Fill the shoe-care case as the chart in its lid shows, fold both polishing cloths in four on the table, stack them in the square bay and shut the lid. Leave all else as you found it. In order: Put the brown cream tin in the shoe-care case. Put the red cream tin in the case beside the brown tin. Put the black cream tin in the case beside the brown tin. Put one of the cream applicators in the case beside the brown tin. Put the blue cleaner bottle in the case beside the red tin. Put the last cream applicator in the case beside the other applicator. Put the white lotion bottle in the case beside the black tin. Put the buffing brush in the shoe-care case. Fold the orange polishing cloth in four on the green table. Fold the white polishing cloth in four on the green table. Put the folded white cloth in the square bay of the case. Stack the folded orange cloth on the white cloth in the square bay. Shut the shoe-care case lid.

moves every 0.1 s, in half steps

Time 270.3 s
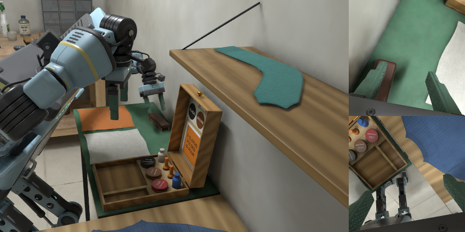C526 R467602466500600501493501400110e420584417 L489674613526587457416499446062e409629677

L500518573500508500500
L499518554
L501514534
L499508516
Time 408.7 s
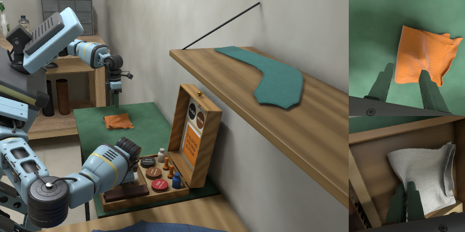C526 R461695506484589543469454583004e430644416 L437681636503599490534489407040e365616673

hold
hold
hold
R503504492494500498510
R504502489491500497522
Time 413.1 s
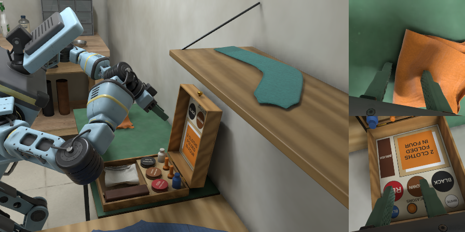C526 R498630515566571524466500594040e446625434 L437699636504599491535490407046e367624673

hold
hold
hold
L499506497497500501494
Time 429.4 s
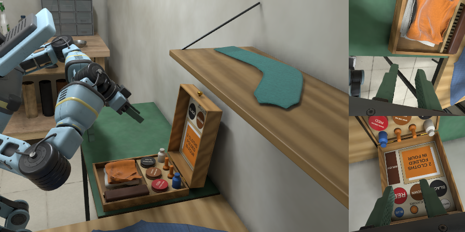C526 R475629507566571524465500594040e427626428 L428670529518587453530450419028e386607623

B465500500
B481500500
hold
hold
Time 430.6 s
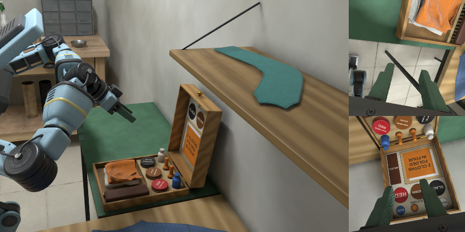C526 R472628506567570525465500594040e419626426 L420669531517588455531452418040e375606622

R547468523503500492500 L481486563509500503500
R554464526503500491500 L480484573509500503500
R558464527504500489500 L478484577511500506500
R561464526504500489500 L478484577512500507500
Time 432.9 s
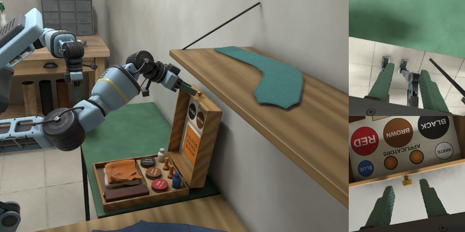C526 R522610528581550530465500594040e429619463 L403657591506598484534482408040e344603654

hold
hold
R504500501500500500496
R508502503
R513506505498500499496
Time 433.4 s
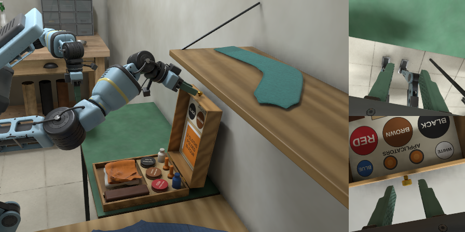C526 R522610528581550530465500594036e429619464 L403657591506598484534483408040e344603654

R518508504
R519508507
R519508507
R519508507
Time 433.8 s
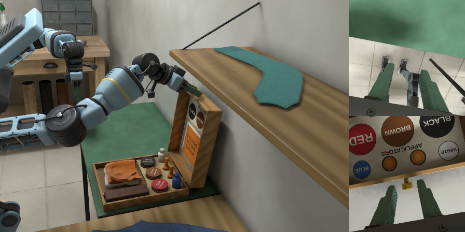C526 R526612529581550530465500594032e429618468 L403657591506598484534483408040e344603654

R517506506
R513504505
R508502503
hold
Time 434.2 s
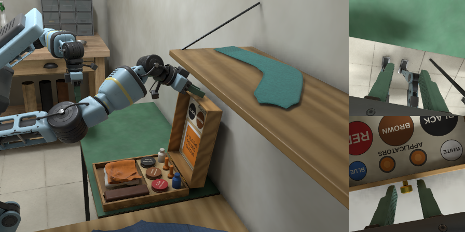C526 R530613531581550530465500594032e429618472 L403657591506598484534483408040e344603654

hold
hold
R502502501500500500495
R504502501
R504500501500500500495
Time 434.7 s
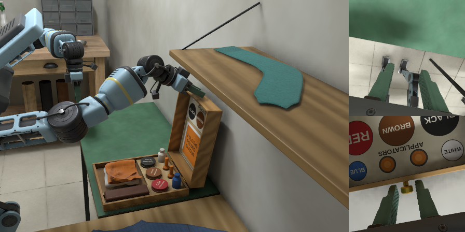C526 R530613531581550530465500594027e429618472 L403657591506598484534482408040e344603654

hold
R499500502500500500495
hold
R500500500500500500495
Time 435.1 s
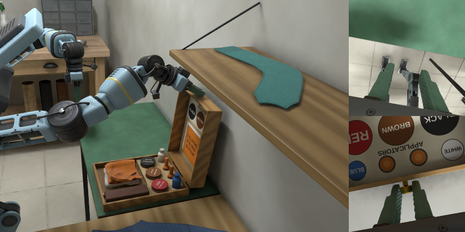C526 R530613531581550530465500594018e429618472 L403657591506598484534482408040e344603654

hold
hold
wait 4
R494500498
R489498496499500502500
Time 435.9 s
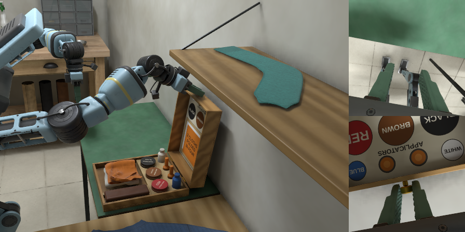C526 R529613531581550530465500594018e429618472 L404657591506598484534482408040e344603654

R481498493499500504500
R476498491499500504500
R474498490499500504500
R472498490499500504500e497496467
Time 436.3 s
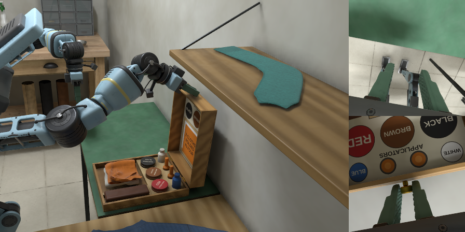C526 R524612529580552529466500594018e429619467 L403657591506598484534482408040e344603654

R472500490498500506500e499496474
R472500488e500502477
R472500490499500504500e500498477
R472500490498500506500 L500500500
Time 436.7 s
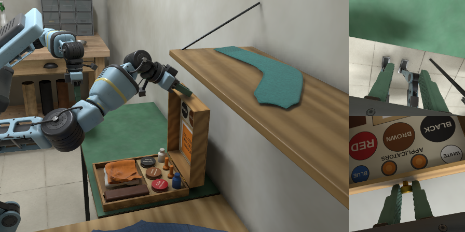C526 R518612526579555529466500594018e429618461 L403656591506598484534482408040e344603654

R472502490
R472502490499500504500
R472502488498500506500
R474502489
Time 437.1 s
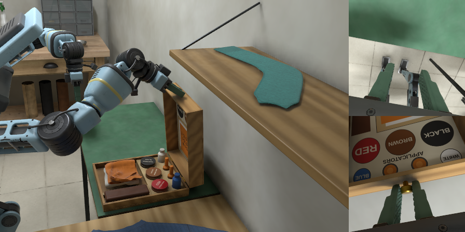C526 R511612524577557528466500594018e428618456 L403657591506598484534482408040e344602654

R474502489499500504500
R472502490498500506500
R474502490
R478502490499500504500
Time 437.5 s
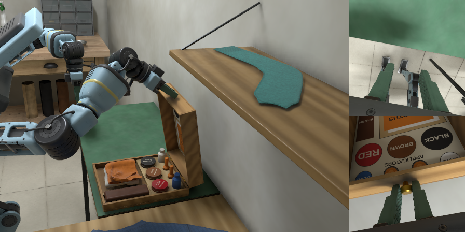C526 R506613522575560528466500594018e428619451 L403657591506598484534482408040e344602654

R484500492
R489500494
R494498498
hold
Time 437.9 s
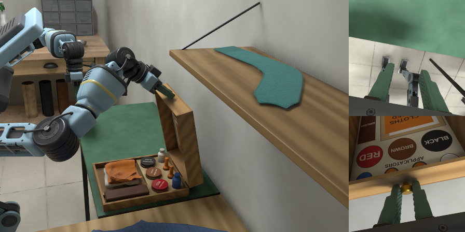C526 R503613521575560528466500594018e427619450 L404657591506598484534482408040e344602654

R498498499
hold
R499498497
R493500495499500502500
R484502492
R474504489497500503500
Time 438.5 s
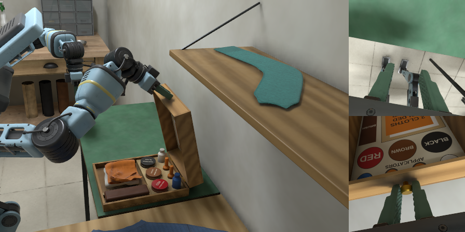C526 R501613520574561527465500594018e427620448 L404657591506598484534482408040e344602654

R467506486496500505500
R463508484498500506500
R461510484498500506500
R459512483498500506500
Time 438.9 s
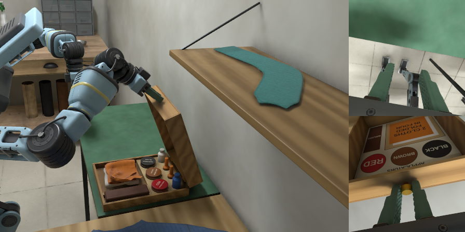C526 R493615517572565527465500594018e426620444 L404657591506598484534482408040e344602654

R459512483498500506500
R461514484498500506500
R461514484498500506500
R461516484498500506500
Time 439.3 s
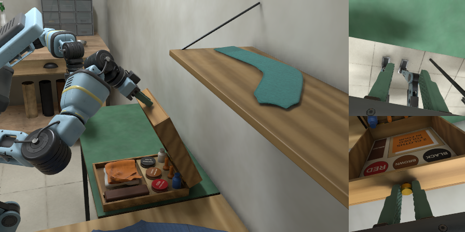C526 R485618514569567526465500594018e424622438 L404657591506598483534482408040e344602654

R463518484498500506500
R463518484498500506500e490500479
R463520484495500507500e490498479
R463522484495500507500
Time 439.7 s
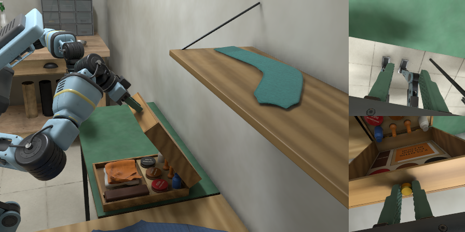C526 R476623511566571525465500594018e422623433 L404657591506598483534482408040e344603654

R465522485498502506500
R465524485498502506500
R467524486498500506500
R467524486498500506500
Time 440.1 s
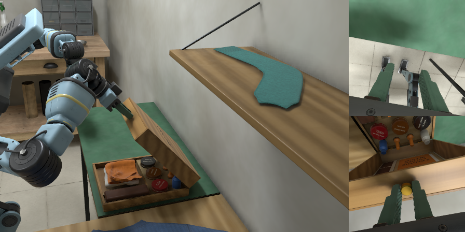C526 R469629508563574524465500594018e420625429 L404657591506598484534482408040e344603654

R467526486498500506500
R469526487498500506500
R472522488496500505500
R480516491
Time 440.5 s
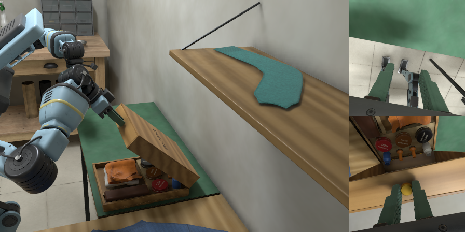C526 R462634506561576522465500594018e419627425 L404657591506598484534482408040e344603654

R486510493499500504500
hold
hold
hold
R495502496
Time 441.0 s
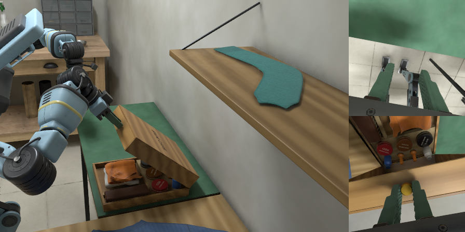C526 R461636505559577522465500594018e418628425 L404657591506598484534482408040e344603654

R488508493
R482518491499500502500
R478524490499500504500
R474530489498502506500
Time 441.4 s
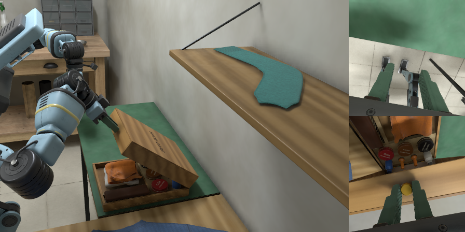C526 R458640504558578522465500594018e417629422 L404657591506598484534482408040e344603654

R472534488498502506500
R474534489499500504500
R474536489499500504500
R476536489496500505500
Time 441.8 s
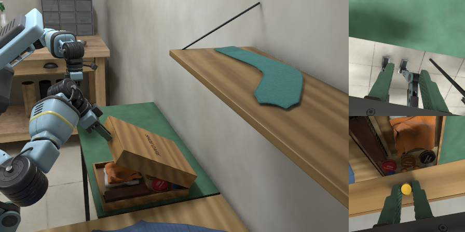C526 R452647502556580521465500594018e414632419 L404657591506598484534482408040e344603654

R476538491496500505500e490506486
R477540492498500506500e488504485
R478540490498500506500
R480542491498500506500
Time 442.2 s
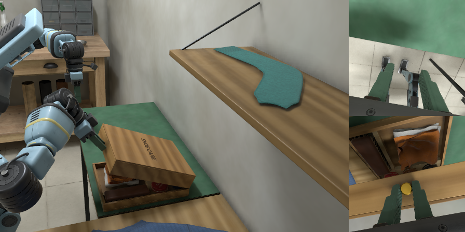C526 R447656500553582520465500594018e412634415 L404657591506598484534482408040e344603654

R482540491
R483542494498502506500
R483542494
R485544495498500506500
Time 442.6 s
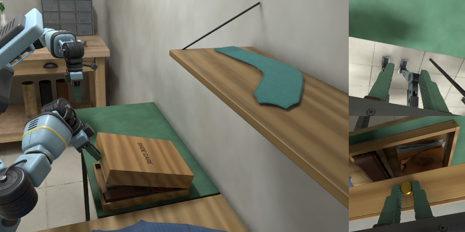C526 R443666499551584519466500594018e410637413 L404657591506598484534482408040e344603654

R486542493498500506500
R488538493
R489536494497500503500
R491528497497500503500
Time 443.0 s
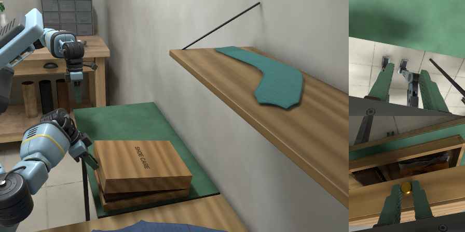C526 R441675498548586518465500594018e409640412 L404657591506598484534482408040e344603654

R492518497499500504500
R494508498
hold
hold
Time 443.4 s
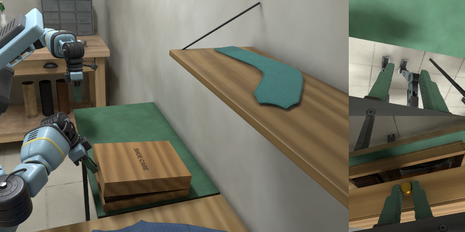C526 R440677498547586518466500594018e408641412 L404657591506598484534482408040e344603654

R497502497
R495506496499500502500
R495510496499500504500
R494512498
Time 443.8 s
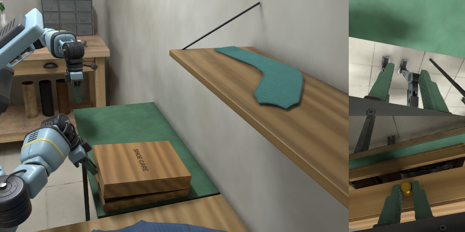C526 R440679497546587518465500594018e408641411 L404657591506598484534482408040e344603654

R494512498497500503500
R494512498
R494512498499500504500
R495514496499500504500
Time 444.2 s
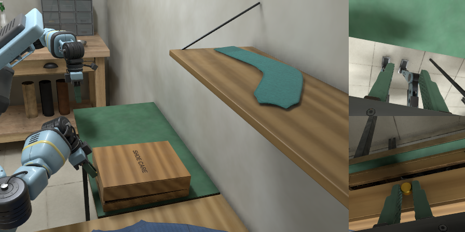C526 R439682497545588517465500594018e408642412 L404657591506598484534482408040e344603654

R495514496499500504500
R494514498
R494512498499500504500
R494512498
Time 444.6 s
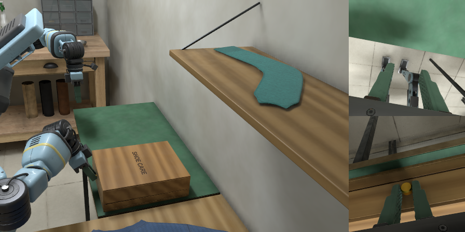C526 R439685497543589516465500594018e408643412 L404657591506598484534482408040e344603654

R494510498497500503500
R494510498
R494510498499500504500
hold
hold
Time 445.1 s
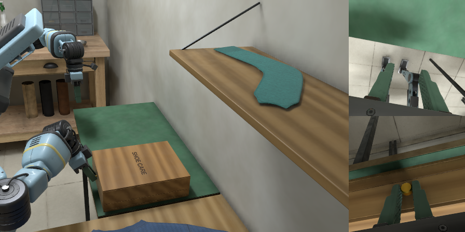C526 R439685497544589516466500594018e408644412 L404657591506598484534482408040e344603654

R494504498
R494500498499500504517
hold
R494498498
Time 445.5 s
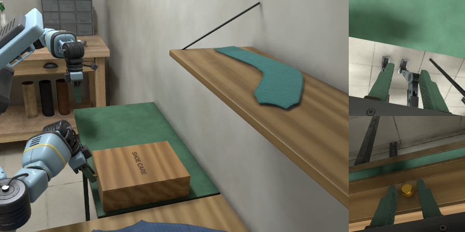C526 R438686497543589516466500594032e408643412 L404657591506598484534482408040e344603654

hold
R502500501500500500515
R500500500
R496498499
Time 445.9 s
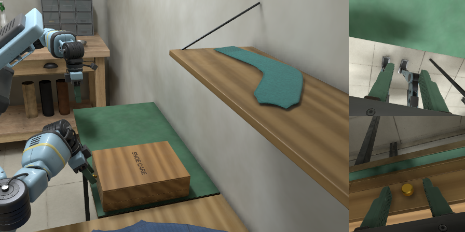C526 R438685497542589515466500594050e408643412 L404657591506598484534482408040e344603654

R496496499
hold
hold
hold
R501490498501500504510
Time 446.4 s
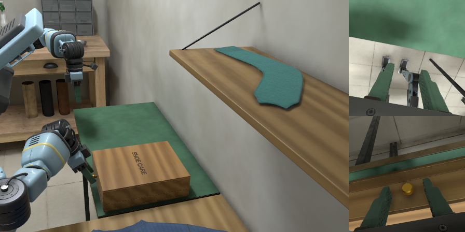C526 R438685496543589515466500594050e408643411 L404657591506598484534482408040e344603654

R499476497500500511500
R498462495501498515500
R497450490501498520500
R497444484502500524500
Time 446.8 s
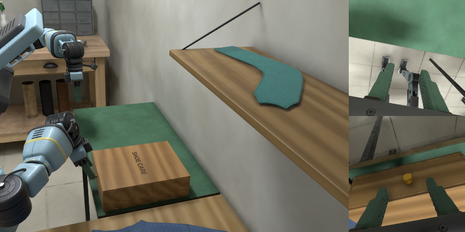C526 R437678496534593516465497594060e408640411 L404657591506598484534482408040e344603654

R497442480504498525500e494468494
R498442476504498525500e493470491
R501444475504498525500e496482494
R501448475504496523500
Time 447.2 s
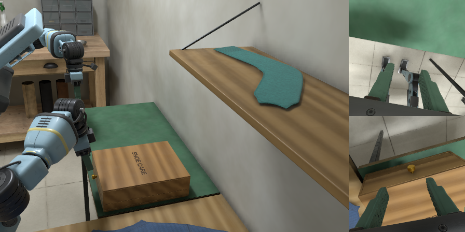C526 R437664490514597519466486593060e407634410 L403657591506598484534483408040e344603654

R501452479505496521500
R500464483503498516500
R500476489502498511500
R499488496
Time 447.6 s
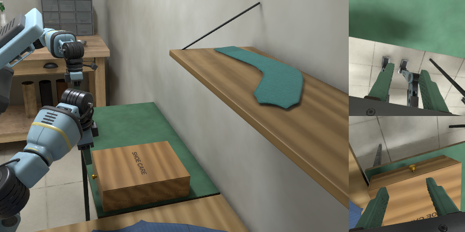C526 R437655486501597523466479592060e407632410 L403657591506598484534482408040e344603654

hold
hold
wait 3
R501502498
hold
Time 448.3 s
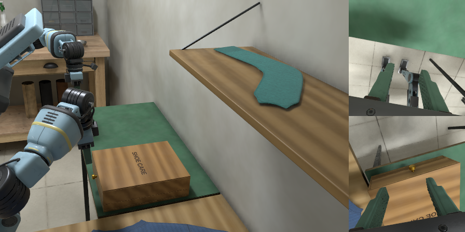C526 R437655486501597523465479591060e407632410 L403657591506598484534482408040e344603654

hold
hold
hold
hold
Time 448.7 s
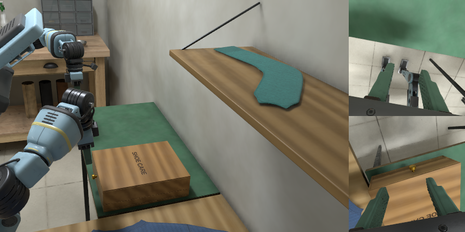C526 R437655486501597523465479591060e407632410 L403657591506598484534482408040e344603654

hold
hold
hold
hold
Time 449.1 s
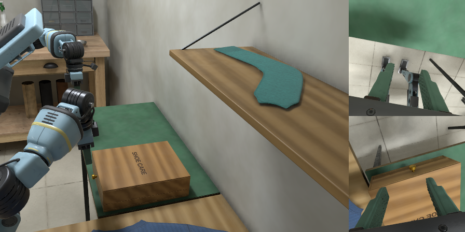C526 R437655486501597523466479591060e407632410 L403657591506598484534482408040e344603654

done
